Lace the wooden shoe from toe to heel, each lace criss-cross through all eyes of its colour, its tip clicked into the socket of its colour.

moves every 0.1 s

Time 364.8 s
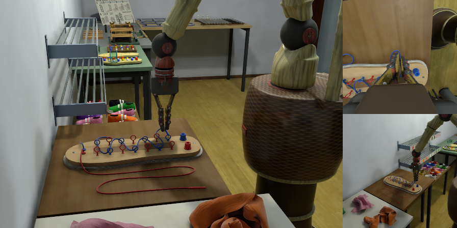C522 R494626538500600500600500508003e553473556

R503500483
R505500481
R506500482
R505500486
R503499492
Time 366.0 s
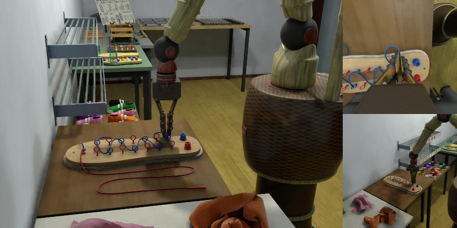C522 R495628528500600500600500507003e554474550

hold
hold
hold
hold
hold
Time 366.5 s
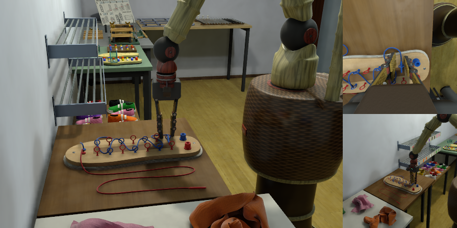C522 R495628528500600500600500507025e554474550

hold
R501497501500499500500
R501496500500495500500
R502494498500492500500
R503495494500492500500
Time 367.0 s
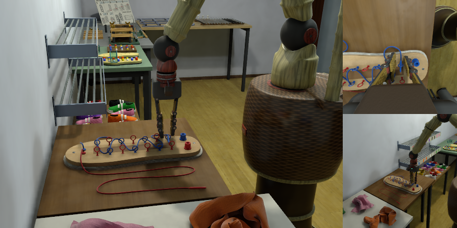C522 R496626528500600500599500514025e554474550

R503496489500495500500
R504498480
R505498475
R505498476
R504498483
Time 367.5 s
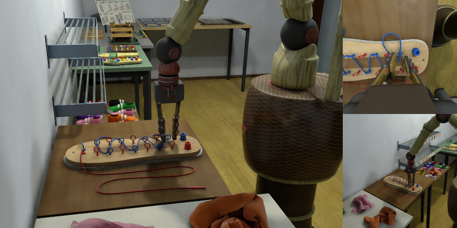C522 R497626517500600501598500517025e555474545

R503498492
hold
hold
hold
hold
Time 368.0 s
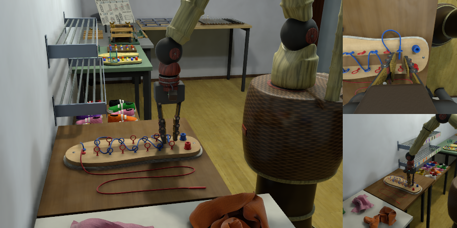C522 R498626516500600500599500517025e556474544

R501500501500504501488
R500501501500507501500
R500502501500509500500
R499502500500508500500
R500504500
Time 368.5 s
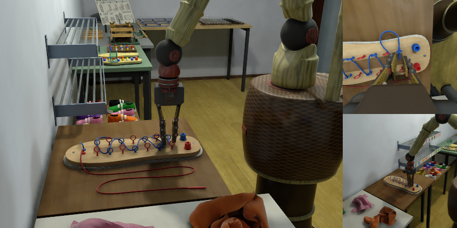C522 R497628516500600500600500506016e555475544

R501505501
R501504501
hold
hold
hold
R501498501499500500487
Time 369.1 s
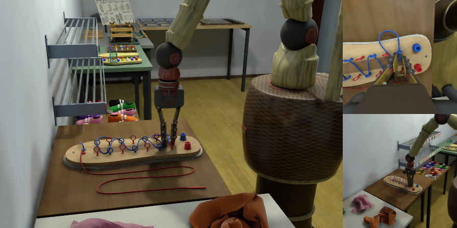C522 R497629516500600500600500506013e554476543

hold
hold
hold
hold
hold
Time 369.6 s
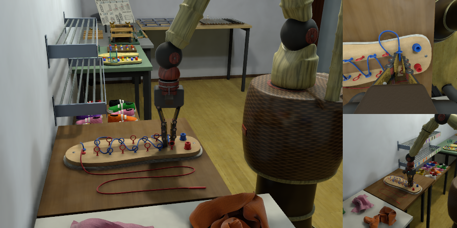C522 R497629516500600500600500506006e554476543

hold
hold
hold
hold
R501495500500499500500
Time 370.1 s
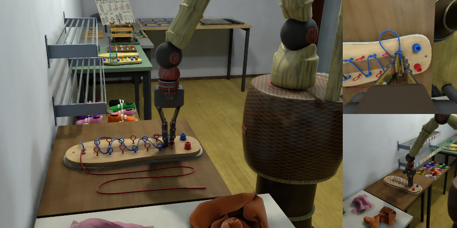C522 R497629516500600500600500506005e554476543

R502489497500497500500
R503482495500495500500
R503478494500493500500
R505479492500494500500
R507484490500494500500
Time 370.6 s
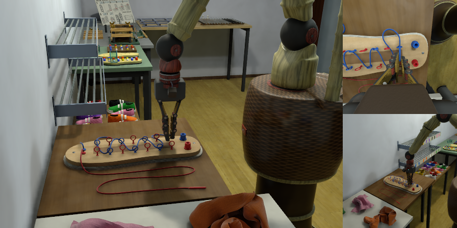C522 R498622513500600500599500514005e558472544

R511491484500494500500
R516496475500493500500
R519500468500493500500
R520504466500493499500
R519509465499493499500
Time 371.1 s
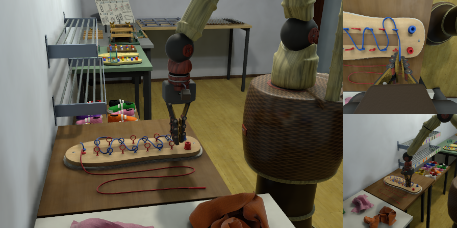C522 R506621500500600501597500525005e562472537

R520515464499492500500
R522516466499492500500
R524514471499493500500
R525509478499494500500
R524506485499495500500
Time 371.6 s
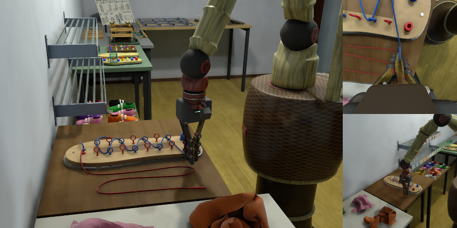C522 R516629484500600501593500537005e564477527

R523503488499495500500
R522503489499495499500
R523503487499495499500
R523503486499495499500
R521503487499496500500
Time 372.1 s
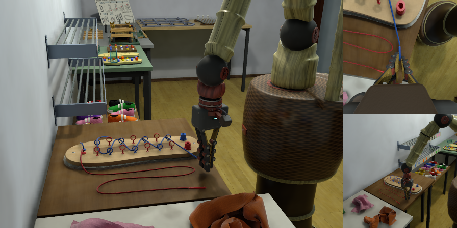C522 R526631478500600501589500546005e569477522

R518504490499497500500
R511505495499498499500
R503507502
R498505505
R498502505499500500500
